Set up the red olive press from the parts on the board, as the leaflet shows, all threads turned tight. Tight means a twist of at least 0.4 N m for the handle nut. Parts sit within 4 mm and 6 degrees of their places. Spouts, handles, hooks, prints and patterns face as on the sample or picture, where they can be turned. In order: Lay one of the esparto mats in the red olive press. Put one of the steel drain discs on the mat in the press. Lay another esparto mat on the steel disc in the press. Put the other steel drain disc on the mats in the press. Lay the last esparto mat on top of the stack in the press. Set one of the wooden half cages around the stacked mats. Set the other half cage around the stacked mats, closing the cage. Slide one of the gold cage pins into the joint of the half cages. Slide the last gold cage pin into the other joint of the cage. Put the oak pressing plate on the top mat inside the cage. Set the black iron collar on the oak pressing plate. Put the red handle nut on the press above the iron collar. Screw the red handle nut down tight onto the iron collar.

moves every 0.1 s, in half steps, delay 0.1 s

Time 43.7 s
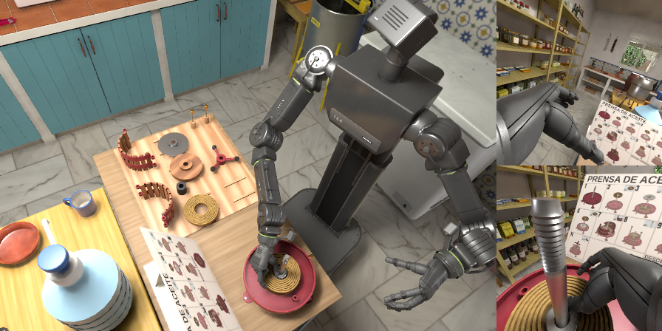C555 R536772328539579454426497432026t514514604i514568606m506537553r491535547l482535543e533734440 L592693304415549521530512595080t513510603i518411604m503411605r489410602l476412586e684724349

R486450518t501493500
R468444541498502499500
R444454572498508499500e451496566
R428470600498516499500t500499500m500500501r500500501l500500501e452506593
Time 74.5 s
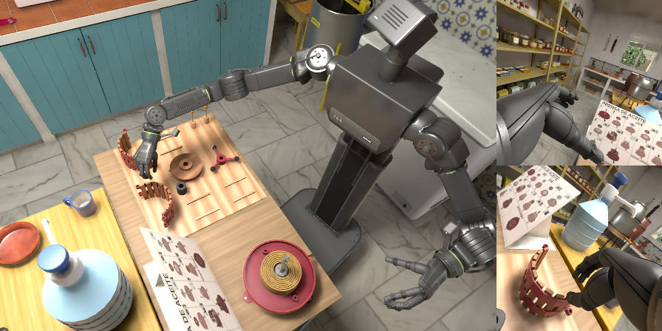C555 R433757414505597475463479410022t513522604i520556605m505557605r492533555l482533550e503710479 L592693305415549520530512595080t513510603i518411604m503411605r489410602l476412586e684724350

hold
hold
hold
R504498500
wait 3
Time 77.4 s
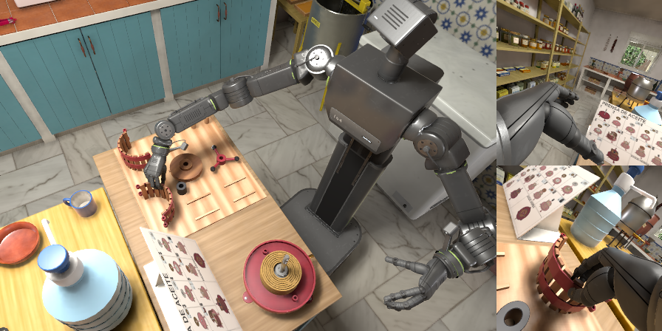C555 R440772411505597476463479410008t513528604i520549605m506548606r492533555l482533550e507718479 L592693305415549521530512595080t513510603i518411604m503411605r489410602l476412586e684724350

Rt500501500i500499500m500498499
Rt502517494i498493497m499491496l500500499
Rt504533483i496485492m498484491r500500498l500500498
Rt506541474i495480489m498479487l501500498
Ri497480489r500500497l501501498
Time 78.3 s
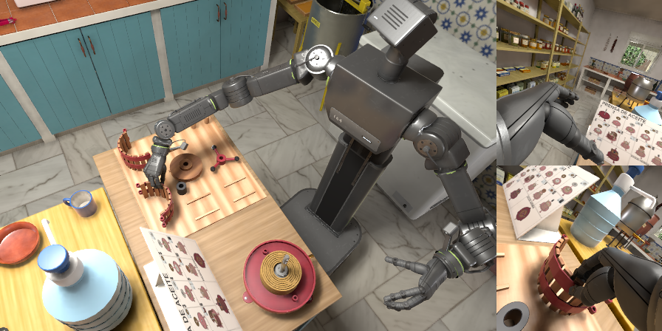C555 R440771411505597476463479409003t513531604i520547605m505546605r492533552l483533546e507717479 L592693305415549521530512595080t513510603i518411604m503411605r489410602l476412586e684724350

R529402508r500500498l500500498
R556394512498502499500
R586406517
R614430522496504498500r500501498l500501499
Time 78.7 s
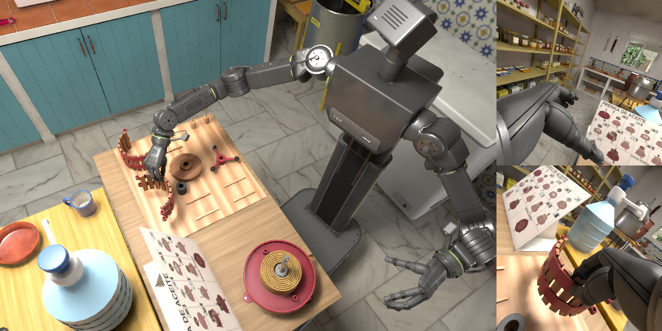C555 R443757412504597476462479410003t513531604i520547605m505546605r492533550l482533544e506713490 L592693305415549521530512595080t513510603i518411604m503411605r489410602l476412586e684724349

R633456523496504498500
R644476523497504497500
R648486519497504497500
R651490511495504496500t505537476r499501499l500501499
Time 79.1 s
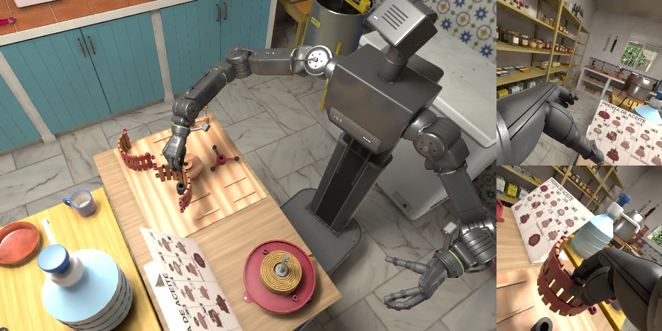C555 R461749415503597475460478411003t513531604i520547605m505546605r492534548l482534543e509706509 L592692305415549521530512595080t513510603i518411604m503411605r489410602l476412586e684724349

R651490502495504496500
R651490492495504496500
R647490479
R645488465496504498500
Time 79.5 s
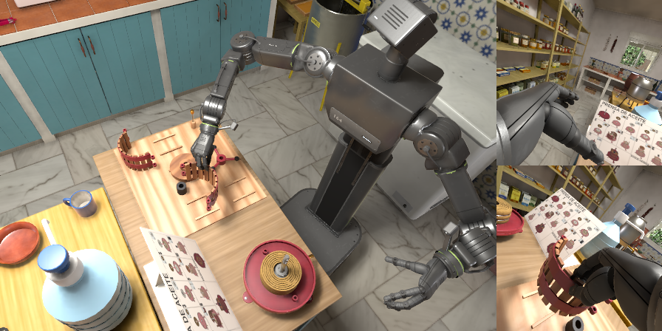C555 R484747416504596473457477413003t513531604i520547605m505546605r491535547l482535542e513699519 L592693305415549521530512595080t513510603i518411604m503411605r489410602l476412586e684724349

R639484452496504498500
R632482443494506500500
R625480433494506500500e502592434
R620478425496506500500e502604408
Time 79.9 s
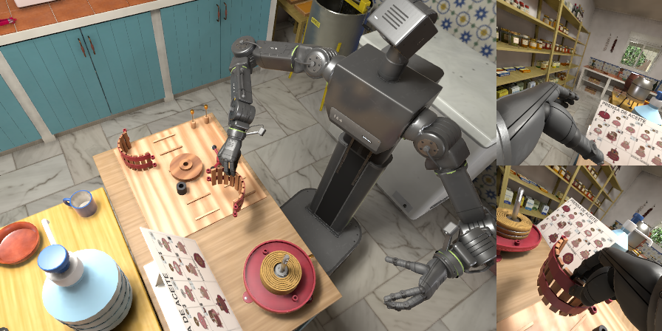C555 R507746410504596472455477414003t513531604i520547605m505546605r491535547l482535542e514706517 L592693305415549520530512595080t513510603i518411604m503411605r489410602l476412586e684724349

R616478419496506498500e507608386
R615480416496506498500e515606370
R615480416
R616480414496504498500
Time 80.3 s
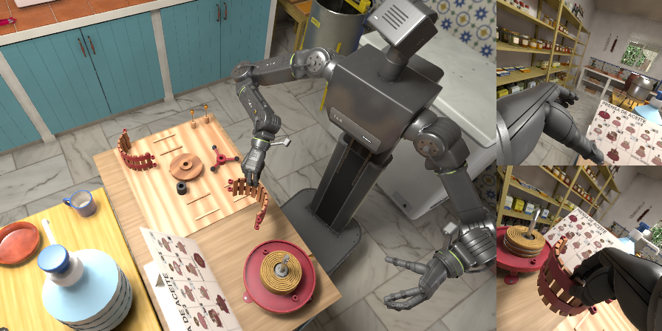C555 R525743397503595470452475416003t513531604i520547605m505546605r491535547l482535542e515723501 L592693305415549520530512595080t513510603i518411604m503411605r489410602l476412586e684724349

R612482413496504498500e494522344
R602484412e439428336
R589490411496502498500e408346325
R575498408497504501500e427320316
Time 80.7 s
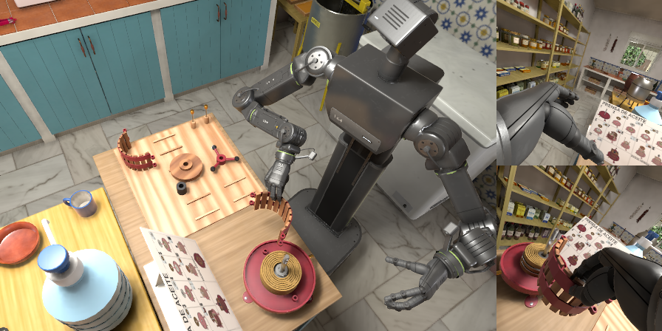C555 R543741382503595469450474417003t513531604i520547605m505546605r491535547l482535542e515730476 L592693305415549520530512595080t513510603i518411604m503411605r489410602l476412586e684724349

R564502403e471338321
R560502404499504502500e509384343
R556502408e532428372
R546500426498502499500e536452404
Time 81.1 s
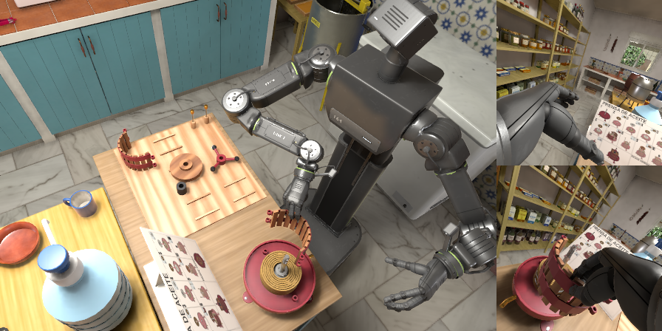C555 R555741366502595467448473419003t513531604i520547605m505546605r491535547l482535542e507705448 L592693304415549520530512595080t513510603i518411604m503411605r489410602l476412586e684724349

R533500447e529460432
R517498470
hold
hold
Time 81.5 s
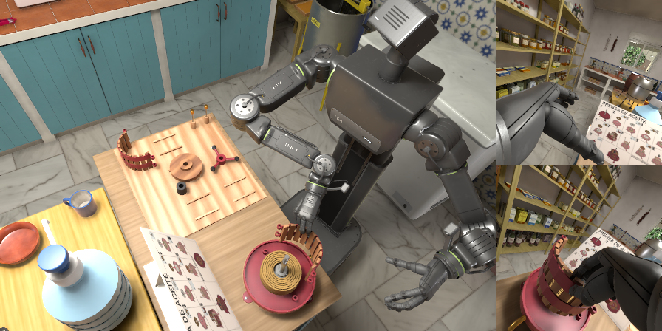C555 R562741356502594467448473419003t513531604i520547605m505546605r491535547l482535542e512698435 L592693304415549521530512595080t513510603i518411604m503411605r489410602l476412586e684724349

hold
R501498503
hold
R501500503500500500500
R497506501504498502500t505537477i495479488m498478485r500501500e502492494
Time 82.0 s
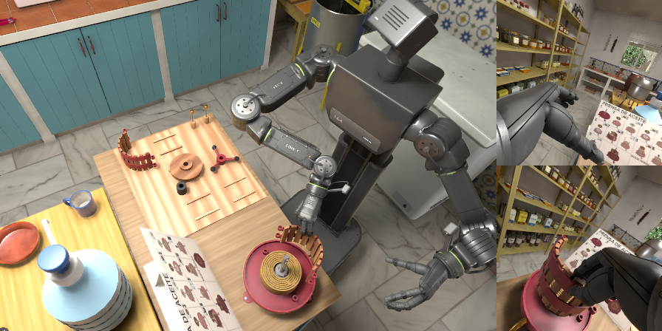C555 R562741355502594467448473419003t513531604i520547605m505546605r491535547l482535542e513698434 L592693304415549521530512595080t513510603i518411604m503411605r489410602l476412586e684724349

R494514498506496500500e500484494
R494524498506496500500e502492494
R496530498506496502500e504502495
R497536501e505512498
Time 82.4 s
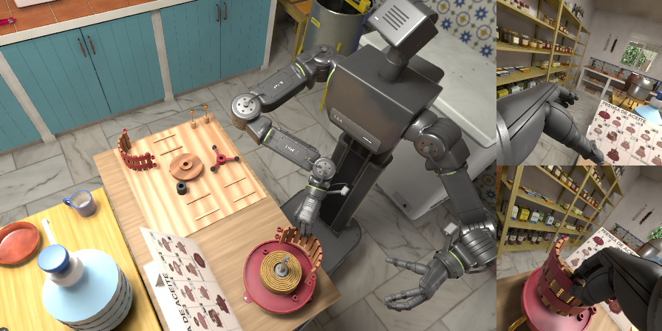C555 R561743354502595470449475418003t513531604i520547605m505546605r491536547l482535542e513696434 L592693304415549521530512595080t513510603i518411604m503411605r489410602l476412586e684724349

R499540502502498501500e504518500
R497548501e506526502
R497556501e507532503
R494558500e509534504
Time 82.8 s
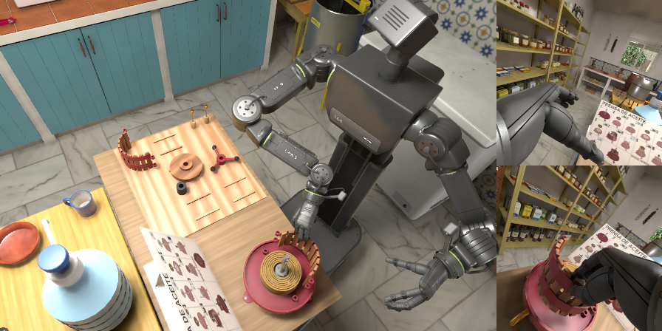C555 R561750354502596472450476417003t513531604i520547605m505546605r491536547l482535542e513699433 L592693304415549521530512595080t513510603i518411604m503411605r489410602l476412586e684724349

R492556499e507528505
R486540496
R481522494
R478508491
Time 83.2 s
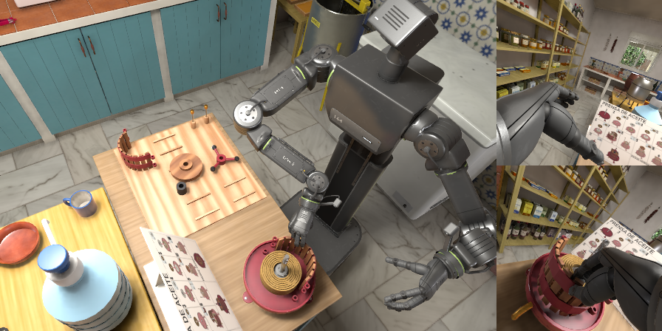C555 R560759353502596472450476417003t513531604i520547605m505546605r491536547l482535542e515704434 L592693304415549521530512595080t513510603i518411604m503411605r489410602l476412586e684724349

R476502490
R476498490
R480498492
R487496495
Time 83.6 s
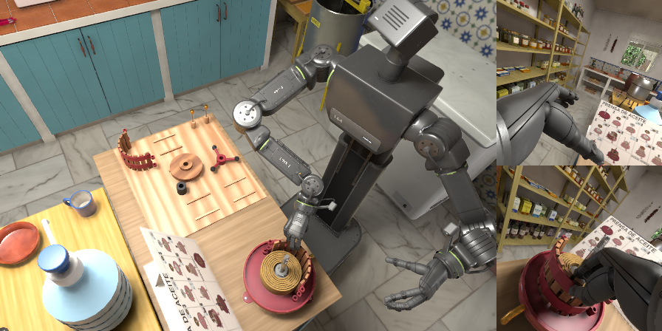C555 R556760351502596472450477417003t513531604i520547605m505546605r491536547l482535542e514704435 L592693304415549521530512595080t513510603i518411604m503411605r489410602l476412586e684724349

hold
hold
hold
hold
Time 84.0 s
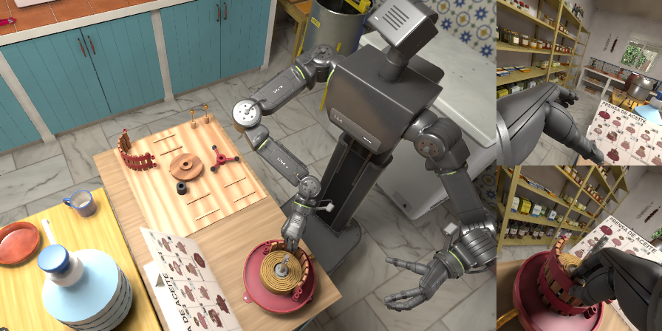C555 R554760350502596472450476417003t513531604i520547605m505546605r491536547l482535542e514703435 L592693304415549521530512595080t513510603i518411604m503411605r489410602l476412586e684724349

hold
Rt504536477m498478484
R498498504
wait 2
R498502504t502521491i498489495m499488493
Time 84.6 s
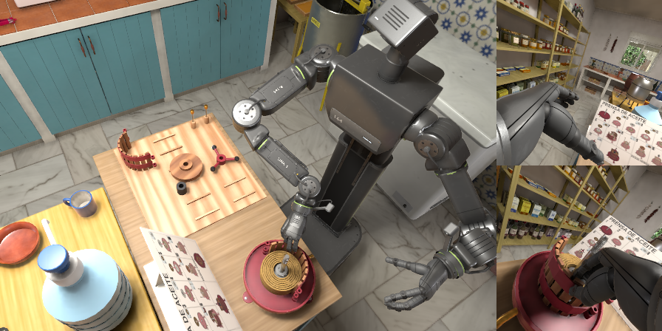C555 R554760350502596472450476417003t512530604i519547605m505546605r491536547l482535542e514703435 L592693304415549521530512595080t513510603i518411604m503411605r489410602l476412586e684724349

Rt501500500i500500501m500499500
R500502504t500499500i500501500m500501500
Rt500499500i500501500m500501500
Rt499499499i500502499m500502499
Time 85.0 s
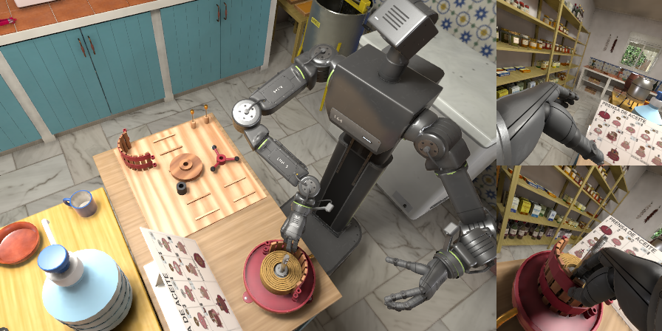C555 R554760350502596471450476417007t513528604i520549606m505547606r491536547l482535542e514704435 L592693305415549521530512595080t513510603i518411604m503411605r489410602l476412586e684724349

Rt500498499i500502499m500502499
Rt500494500i500507500m500508500r500500502l500499503
Rr500499503
R499496502t500497501i500504500r500498506l501498505
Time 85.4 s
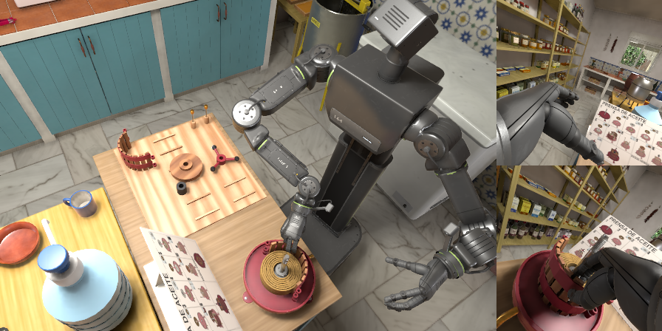C555 R554761350502596471450476417016t513525603i520553605m505553605r491536548l482535544e514704435 L592693304415549521530512595080t513510603i518411604m503411605r489410602l476412586e684724349

R498484504i500501500l500499502
R494468508498504499500r500500503l500500501
R477450525497510497500r500500502l500500501e478474521
R457442545495518491500r500500502e464470544
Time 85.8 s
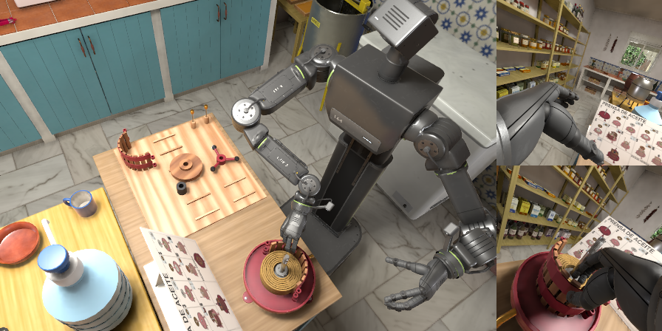C555 R554758351502596471449476417021t513523604i520556605m505556605r491534553l481533547e513703436 L592693304415549521530512595080t513510603i518411604m503411605r489410602l476412586e684724349

R435448566492528488500e454476569
R420464583489534485500l500500501e453492591
R416478586490536483500r500500501l500500501e456500601
R420488583489534485500l500500501e465504598
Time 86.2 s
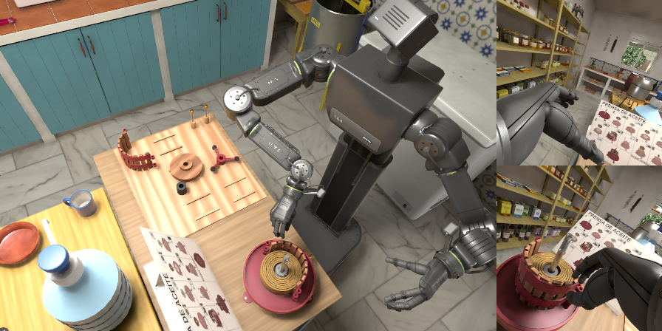C555 R544750361504594466436477427021t513523604i520556605m505556605r492534555l482533548e507699445 L592693304415549521530512595080t513510603i518411604m503411605r489410602l476412586e684724349

R437494567492528488500l501500501e476504579
R453496550495522491500e484502558
R472496530e492502534
Rl500500501e495500517
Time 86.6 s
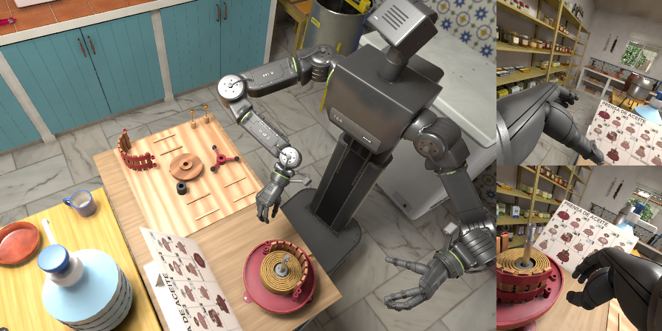C555 R534749371505592462424479438021t513523604i520556605m505556605r492534556l482533549e502700459 L592693305415549521530512595080t513510603i518411604m503411605r489410602l476412586e684724349

R495498507498502499500
R498500504
hold
hold
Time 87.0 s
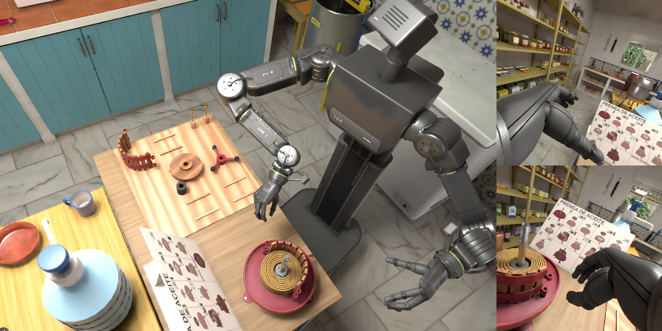C555 R533749371505592461423479440021t513523604i520556605m505556605r492534556l482533550e501700461 L592693304415549521530512595080t513510603i518411604m503411605r489410602l476412586e684724349

hold
B499494500
B497483500
B494471500
B491461500
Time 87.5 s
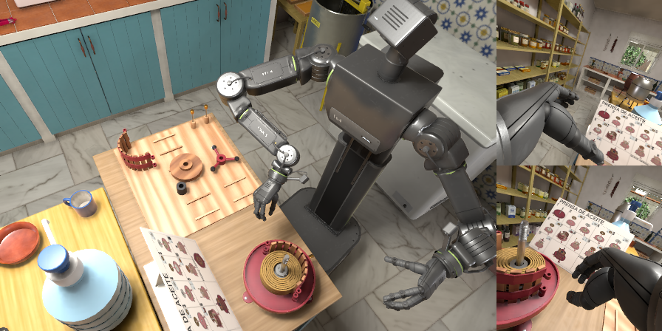C555 R532749373505592461423479440021t513523604i520556605m505556605r492534556l482533550e500700464 L591693306415548521530512595080t513510603i518411604m503411605r489410602l476412586e683724352

B490452500
B489445501
B487440501
B486437500
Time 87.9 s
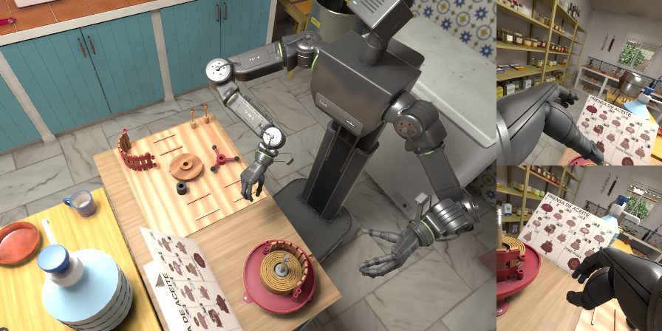C555 R520749392505592461423479440021t513523604i520556605m505556605r492534556l482533550e489700482 L580692325415549520530512595080t513510603i518411604m503411605r489410602l476412586e672724369

B487437500
B488439501
B488443501
B489450500
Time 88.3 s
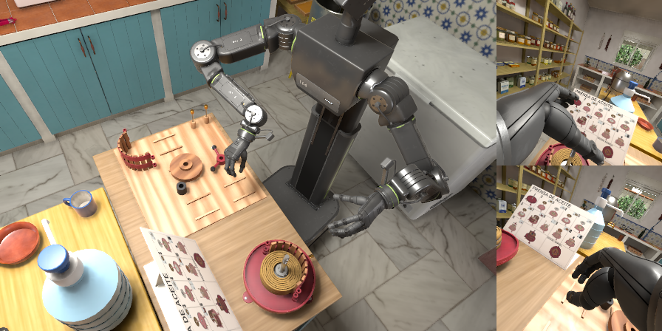C555 R506749416505592461423479439021t513523604i520556605m505556605r492534556l482533550e475700505 L566692349415549520530512595080t513510603i518411604m503411605r489410602l476412586e658724394

B491458500
B493467500
B495478500
B498491500
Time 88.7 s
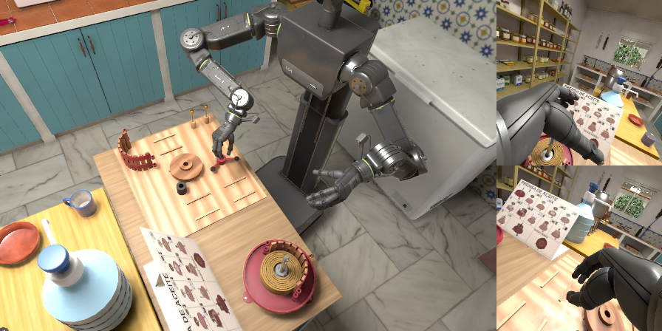C555 R496749433505592461423479439021t513523604i520556605m505556605r492534556l482533550e465700522 L556692366415549520530513595080t513510603i518411604m503411605r489410602l476412586e648724410

hold
hold
hold
hold
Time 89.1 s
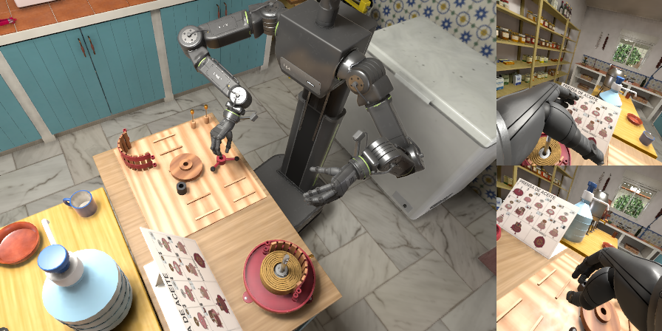C555 R495749434505592461423479439021t513523604i520556605m505556605r492534556l482533550e464700524 L555693367415549520530512595080t513510603i518411604m503411605r489410602l476412586e647724412

hold
hold
hold
hold
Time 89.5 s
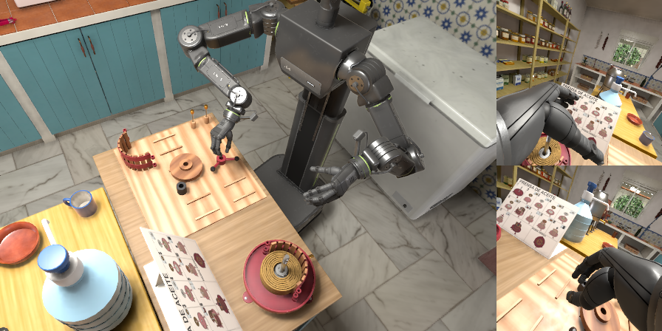C555 R495749434505592461423479439021t513523604i520556605m505556605r492534556l482533550e464700524 L555692368415549520530512595080t513510603i518411604m503411605r489410602l476412586e647724412

R485496505500502500500t500499500i500501500
R465490511501502498500
R435484520502506496500
R411478525502508494500
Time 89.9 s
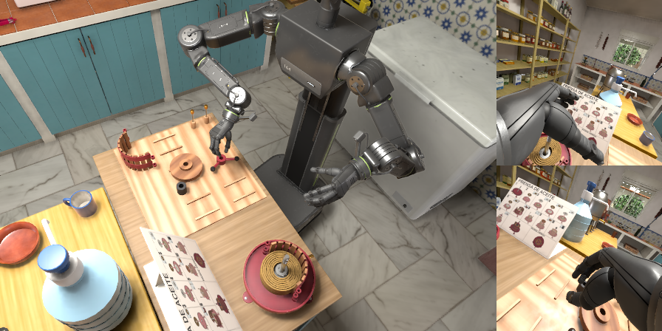C555 R493749434505592461423479440021t513522604i520556605m505556605r492534556l482533550e463700525 L555693367415549520530512595080t513510603i518411604m503411605r489410602l476412586e647724412

R387472531501510492500e485460572
R373468533501510492500e487450573
R364466534502512490500e490454576
R361466537504512491500e494456565
